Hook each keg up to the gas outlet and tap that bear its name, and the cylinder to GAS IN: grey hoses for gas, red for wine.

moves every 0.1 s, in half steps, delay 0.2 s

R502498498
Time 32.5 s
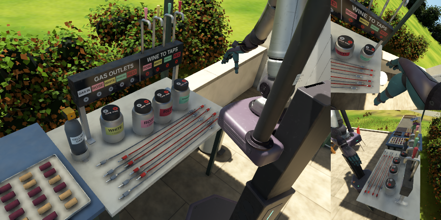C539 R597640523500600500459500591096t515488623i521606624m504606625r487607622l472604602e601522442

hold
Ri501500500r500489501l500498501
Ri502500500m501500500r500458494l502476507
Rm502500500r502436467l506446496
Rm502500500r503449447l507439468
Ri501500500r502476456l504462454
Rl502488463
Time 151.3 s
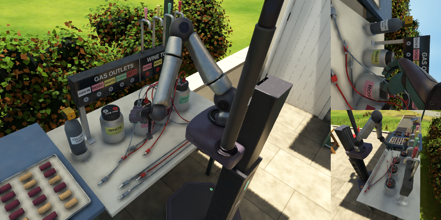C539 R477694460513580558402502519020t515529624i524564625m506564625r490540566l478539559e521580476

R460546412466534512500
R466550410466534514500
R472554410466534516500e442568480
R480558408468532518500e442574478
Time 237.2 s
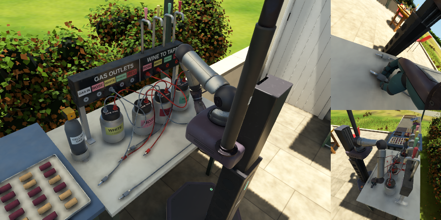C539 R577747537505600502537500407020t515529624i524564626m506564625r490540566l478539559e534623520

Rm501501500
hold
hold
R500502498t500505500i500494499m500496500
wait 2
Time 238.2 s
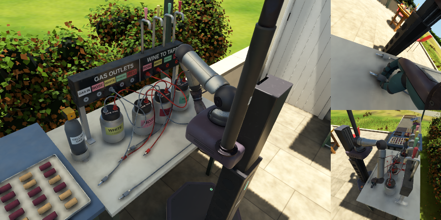C539 R577747537505600502537500407014t515531625i524561625m507560625r490540566l478539559e534623520

Rt501515497i499493498m499497498r500500497l501500498
Rt502521494i498490497m499494496
Rm499492496r500500497l501500497
Ri498489496m500491496r500500497
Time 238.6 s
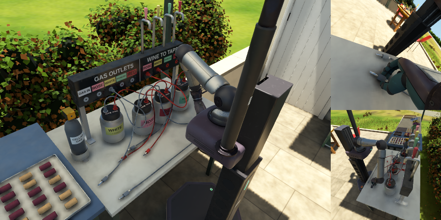C539 R577748537505600502537500407012t515532624i524561625m507558625r490540566l478539559e534623520

Rt502519494i499490497r500500497l501500498
Rr500500497l500500498
hold
Rt502519493i498489497r500500497l500500498
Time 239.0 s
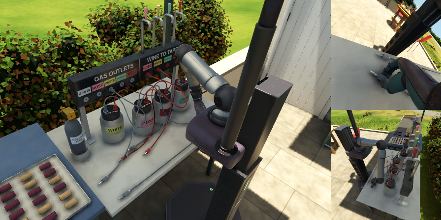C539 R577748537505600502537500407011t515534624i524561625m507558624r490540562l479539556e534623520

hold
R500496498t502523491i498487496m499489496r500501498l500501498
R500470498500498500500t503526490i497486495m498488495r500501498l500501498
R500438496500496500500t503527489m498487494
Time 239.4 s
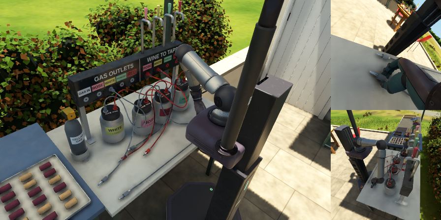C539 R577748537505600502537500407011t515534624i524560626m507558625r491540559l479539553e534623520

R498400490502488500500i497485495r499501499l500501499
R494378484502482502500i498485494l500501499e484390448
R488366476502474502500e482378430
R482362470502472502500r500502499e482376416
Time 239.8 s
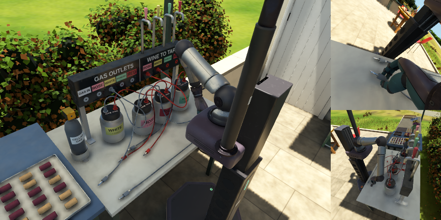C539 R577737536505600503541501409010t515534624i523560626m505557625r490541557l478541552e533616517

R474362462502468502500e482376400
R466364458504466502500e486380388
R458368454504464502500e494384378
R450374452502464502500e506390370
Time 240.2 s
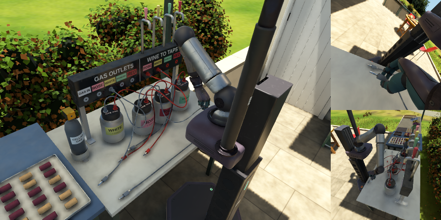C539 R573714532502600505556503417010t515534624i524560626m505557625r490543556l478541551e530596504

R440378450502462502500e518398368
R432384448502462502500e530408366
R422390448502462502500e542418372
R416396450502462502500
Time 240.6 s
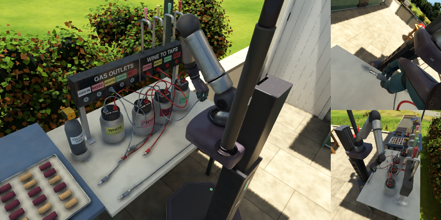C539 R564693524500600508572506431010t515534624i524560626m505557625r490543556l478541551e530577483

R408402452502464502500
R400408454502464504500
R394414454502464504500
R390418456502464504500
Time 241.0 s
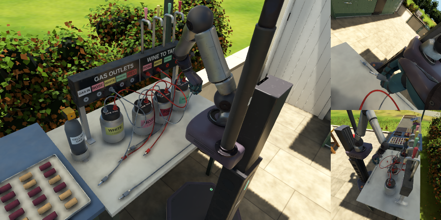C539 R550676516497600509585507448010t515534624i524560626m505557625r490543556l478541551e538564463

R388422456502464504500
R384428456500464504500
R380432456500464504500
R378438454500464504500
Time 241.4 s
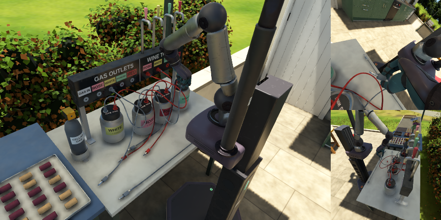C539 R531663509493599509594510467010t515534624i524560626m505557625r490543556l478541551e547558451

R376444454500464504500
R374452454500464506500
R372460454500462506500
R370466454500462506500
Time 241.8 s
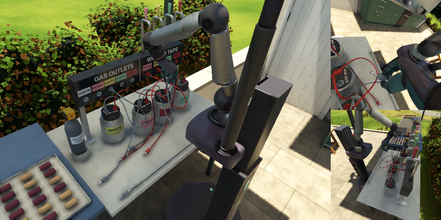C539 R511652501489599507598512487010t515534624i524560625m505557625r490543556l478541551e548558447

R368476452500460506500
R368488452500460506500
R368502450498458506500
R370516450498458506500
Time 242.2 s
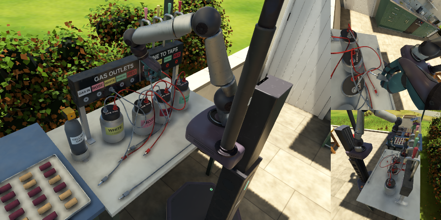C539 R488647494485599505599514509010t515534624i524560625m505557625r490543556l478541551e541560445

R374532450498458506500
R376546452498456506500
R382562458498456506500
R388574464498456506500
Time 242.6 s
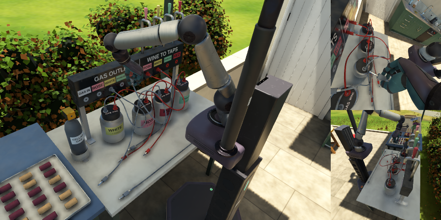C539 R466650485482598500593517531010t515534624i524560625m505557625r490543556l478541551e530567443

R396586476498458506500
R406590490498462506500
R422588508498470504500
R438576518500478504500
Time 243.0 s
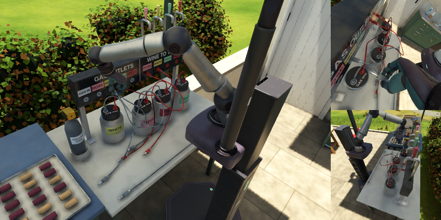C539 R447663479481598494582519553010t515534624i524560625m505557625r490543556l478541551e517576442

R462550518500486504500
hold
R498506506
R502500502
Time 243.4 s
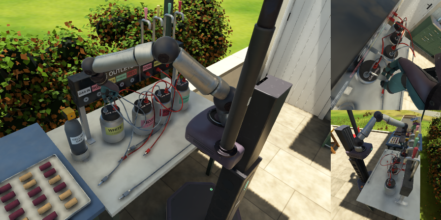C539 R437675481480598491575521563010t515534624i524560625m505557625r490543556l478541551e508587444

hold
hold
hold
R498498508
R490498516
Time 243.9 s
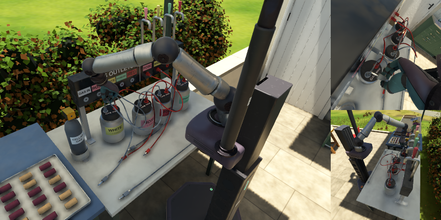C539 R436675482480598491574521563010t515534624i524560625m505557625r490543556l478541551e507587444

R486500522498502498500
R484500524
R486498522
R486498518
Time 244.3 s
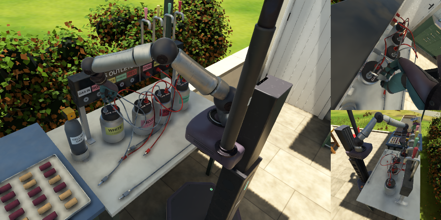C539 R435675484480598491575521563010t515534624i524560625m505557625r490543556l478541551e506589445

R488498514
R490498512
R494498510
hold
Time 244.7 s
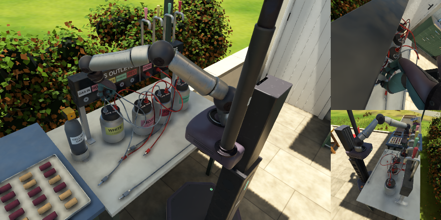C539 R432675487481598490575521563010t515534624i524560625m505557625r490543556l478541551e504592448

hold
hold
hold
R502498500
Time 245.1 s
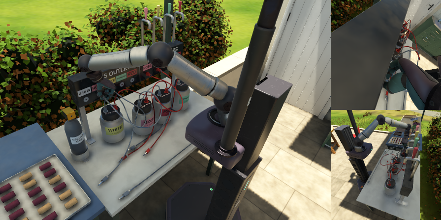C539 R431675488481598490575521563010t515534624i524560625m505557625r490543556l478541551e503594449

R500498502
R496498506
R494496510
R490496514500502500500
R488498516
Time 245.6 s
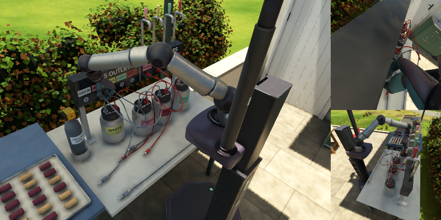C539 R430675488481598490575521563010t515534624i524560625m505557625r490543556l478541551e503594449

R484498518500504500500
R480498520
R480498520500504502500
R480496520502504506500
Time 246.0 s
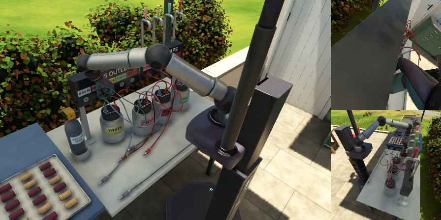C539 R429675490481598490576521562010t514534624i524560625m505557625r490543556l478541551e501597451

R478498522
R478498522
R480498522
hold
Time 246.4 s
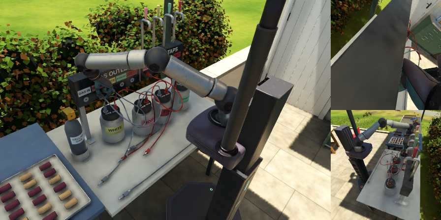C539 R427675491481598490578521560010t511535624i524560626m504559625r490543556l478541551e499601452

hold
hold
hold
R502498502
